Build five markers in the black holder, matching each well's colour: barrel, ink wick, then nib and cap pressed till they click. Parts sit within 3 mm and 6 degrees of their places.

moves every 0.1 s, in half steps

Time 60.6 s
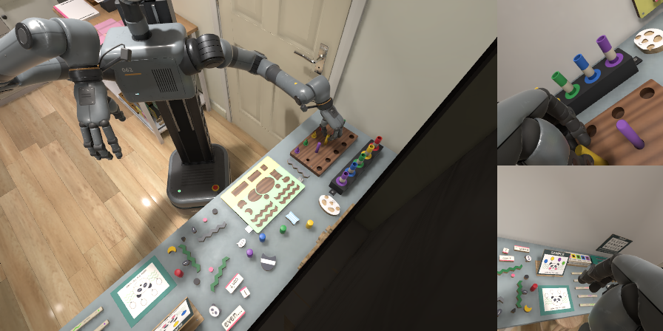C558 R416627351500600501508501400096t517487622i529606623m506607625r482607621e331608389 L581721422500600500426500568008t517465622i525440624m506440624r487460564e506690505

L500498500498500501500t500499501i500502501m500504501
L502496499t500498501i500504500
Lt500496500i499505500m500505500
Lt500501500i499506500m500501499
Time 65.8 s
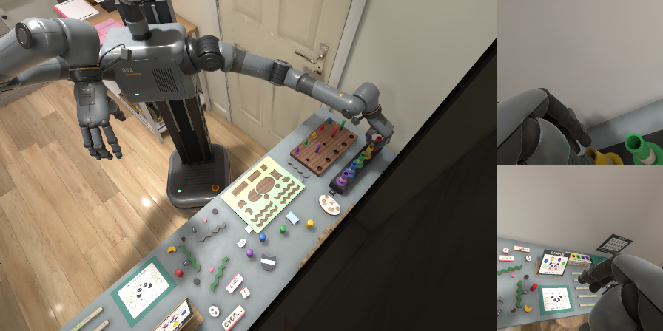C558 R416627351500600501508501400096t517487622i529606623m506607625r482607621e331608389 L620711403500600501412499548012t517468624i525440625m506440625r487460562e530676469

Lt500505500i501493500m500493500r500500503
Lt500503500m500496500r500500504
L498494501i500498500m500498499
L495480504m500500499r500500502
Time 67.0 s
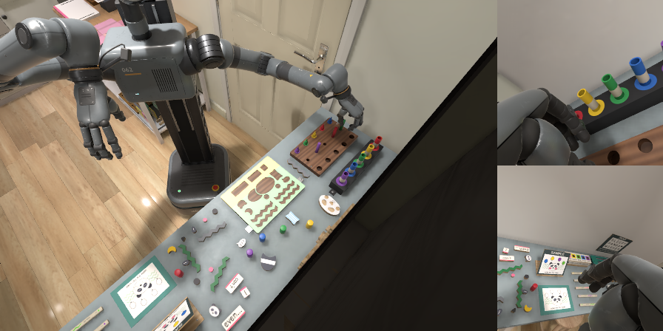C558 R416627351500600501508501400096t517487622i529606623m506607625r482607621e331608389 L598709426501600500416501554021t517472624i525434625m506435624r487460567e514686498

L459528545500506503500
L476542525
L490548510t500495500i500505500m500505500
L497544502t501495499i500502500m500501500r500500499
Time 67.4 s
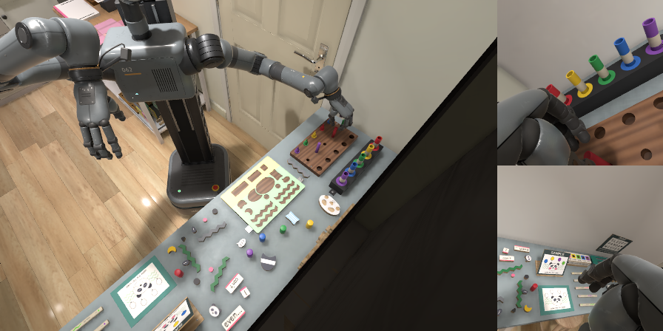C558 R416627351500600501508501400096t517487622i529606623m506607625r482607621e331608389 L591718433500600500417500556016t517470624i525437625m506437624r487460567e507690504

L500530500t500498500i500502500m500501500r500500501
Lt500498500i500502500m500501500r500500501
L498502501t500497499i500503499m500502499r500500499
Lt500499500i500501500m500501500r500500499
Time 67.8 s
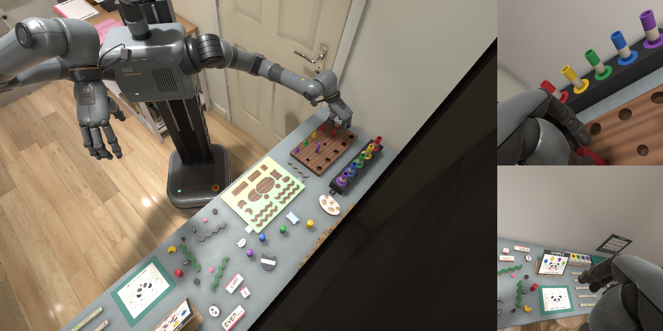C558 R416627351500600501508501400096t517487622i529606623m506607625r482607621e331608389 L591721433500600500417500556011t517466623i525440624m506438624r487460566e506691504

L500500500m500501500
Lr500500501
Lt500498500i500503500m500502500
L499498498t500495500i499506500m500504500
L498496497t500495500m500504500
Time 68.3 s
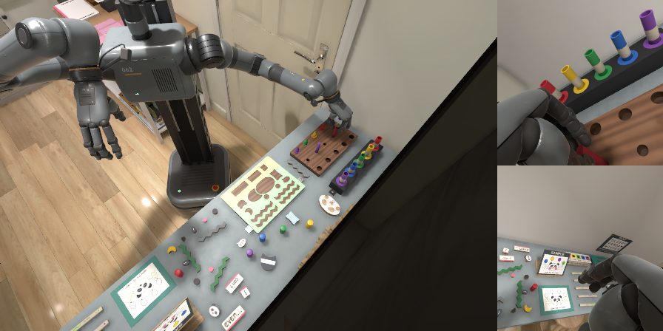C558 R416627351500600501508501400096t517487622i529606623m506607625r482607621e331608389 L591721433500600500417500556008t517466624i525441625m506440624r487460567e506691504

Lt500499500i500505500m500504500
Lt500500499i500501499m500505500
Lt501494498i500504498m500501499r500500499
L500496500t501492498r500500497
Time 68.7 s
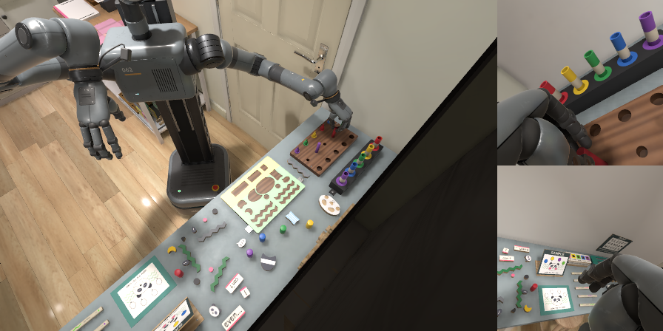C558 R416627351500600501508501400096t517487622i529606623m506607625r482607621e331608389 L591721432500600500417500556006t516466624i524443625m506444625r487460567e506691504

L500484500
L502466499t501494499r500500497
L511444495499498498500r500500497
L526430488498496494500e532474489
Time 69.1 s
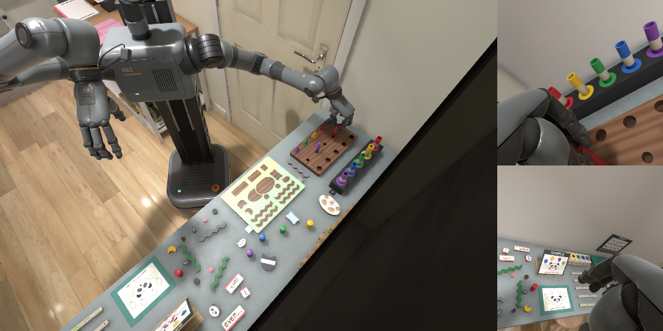C558 R416627351500600501508501400096t517487622i529606623m506607625r482607621e331608389 L592716432500600500417500556005t517464624i524443625m506442624r487460563e508689503

L548436478495492489500e536478479
L564448469491488481500
L572454463489486478500
L576454462489486478500
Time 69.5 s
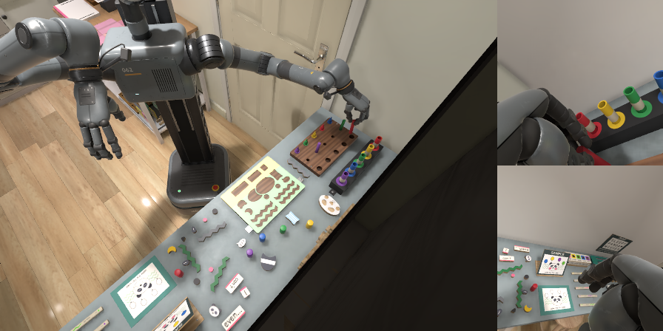C558 R416627351500600501508501400096t517487622i529606623m506607625r482607621e331608389 L605702425512599495414513549005t517464624i524443625m506442624r487460562e516686497

L576454462490486480500
L573458464492486479500
L560470471493488480500
L545486477494492485500
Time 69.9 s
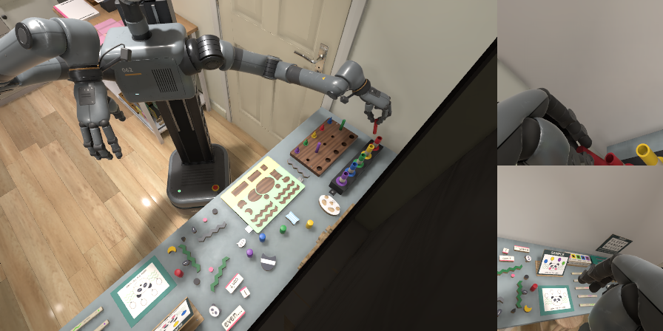C558 R416627351500600501508501400096t517487622i529606623m506607625r482607621e331608389 L620694418525596491412527540005t517464624i524443625m506442624r487460562e522683486

L527506486496496491500
L513520493
L504518499
hold
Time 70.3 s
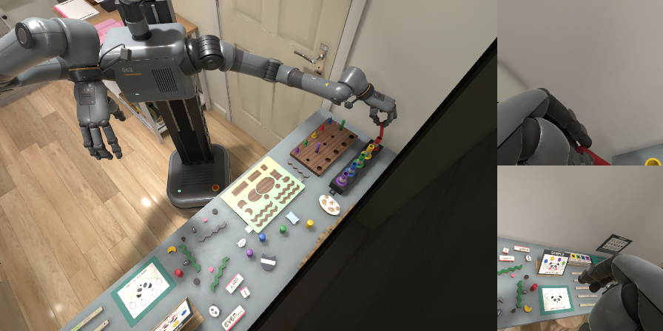C558 R416627351500600501508501400096t517487622i529606623m506607625r482607621e331608389 L625695416531595489413532537005t517464624i524443625m506442624r487460562e523684483

L500500500
hold
L500500500
L500506500497500502500
L501510502496500505500
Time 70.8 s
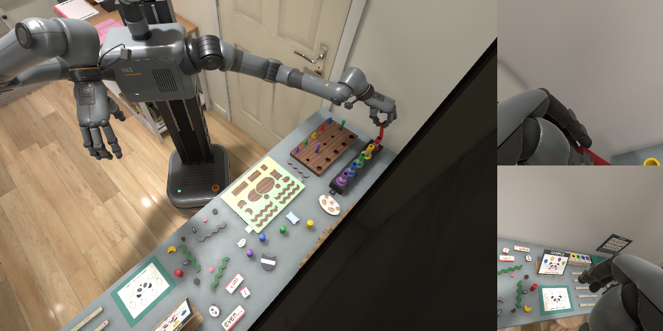C558 R416627351500600501508501400096t517487622i529606623m506607625r482607621e331608389 L625696415530595488412532536005t517464624i524443625m506442624r487460562e523684483

L501510502
L498508501498500501500
L494506502
L496504501500500503500
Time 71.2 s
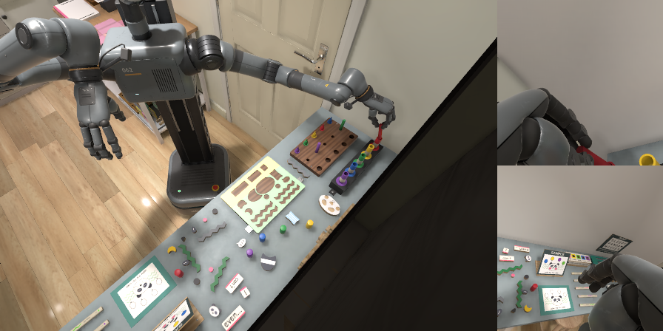C558 R416627351500600501508501400096t517487622i529606623m506607625r482607621e331608389 L625698416528595487412531536005t517464624i524443625m506442624r487460562e522685483

L506504498505500511500
L517506493510500520500
L523510488513500528500
L523512491513500528500
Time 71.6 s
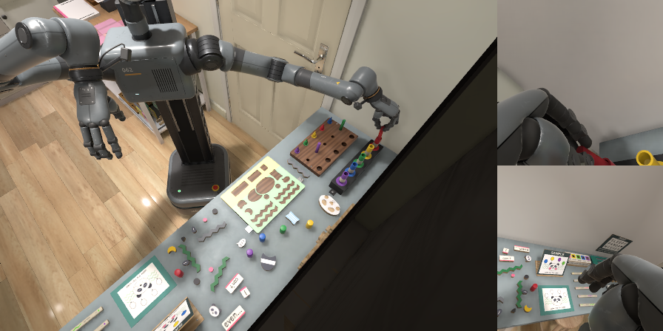C558 R416627351500600501508501400096t517487622i529606623m506607625r482607621e331608389 L628700414512599494408513538005t517464624i524443625m506442624r487460562e527679477

L515504497507500517500
hold
hold
hold
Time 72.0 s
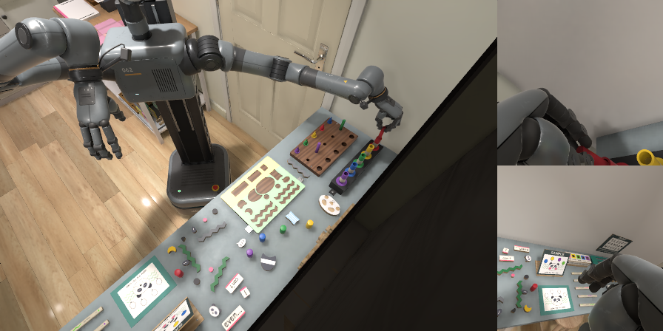C558 R416626351500600501508501400096t517487622i529606623m506607625r482607621e331608389 L629701414507600496408508538005t517464624i524443625m506442624r487460562e530674473

hold
L506514495503500508500
L511526495505500516500
L509532496504500512500
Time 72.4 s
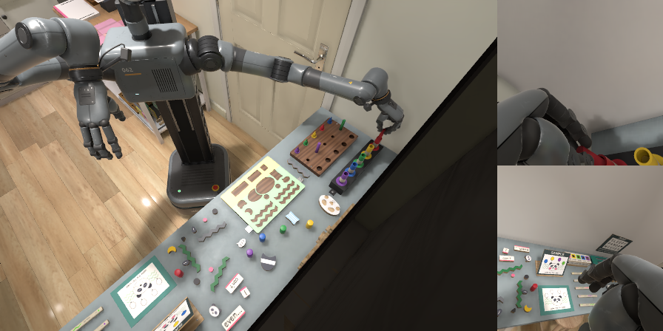C558 R416627351500600501508501400096t517487622i529606623m506607625r482607621e331608389 L630704413500600498408501538005t517464624i524443625m506442624r487460562e531672469

L504536499
L501534502
L498526501t500496499i500503500r500499500
L498516501t500499500i500501500r500499500
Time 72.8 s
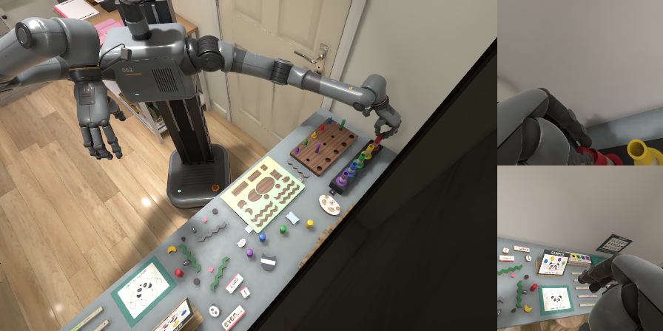C558 R416627351500600501508501400096t517487622i529606623m506607625r482607621e331608389 L630711413500600499408500538006t516464624i524442625m506442624r487459562e531674467

L500508500t500501500i500500499m500499500r500501500
Lt500501500i500499499m500498500r500501500
Lt500502500i500498500m500497500
Lt500502500i500497500m500497500
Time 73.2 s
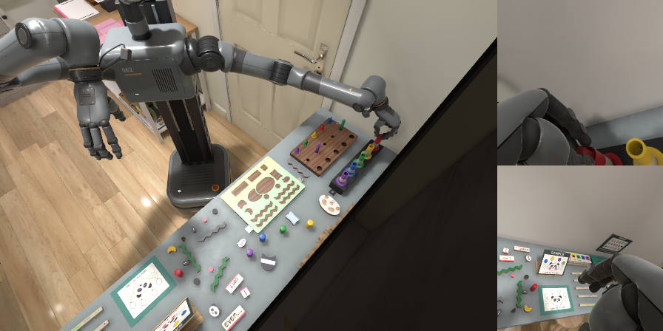C558 R416627351500600501508501400096t517487622i529606623m506607625r482607621e331608389 L630712413500600499408500538010t516467624i525441625m506440624r487460562e531674467

Lt500506500i501494500m500494500r500500501
Li501494500r500500503
Lm500497500r500500504
L498496501
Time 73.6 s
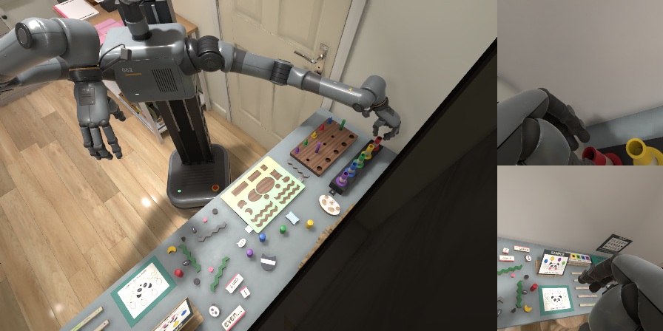C558 R416627351500600501508501400096t517487622i529606623m506607625r482607621e331608389 L630712413500600499408500538021t516472624i525435625m506435624r487460565e531674467

L495482504r500500502
L485474513e498496528
L463478534500502500500
L442488557501504502500
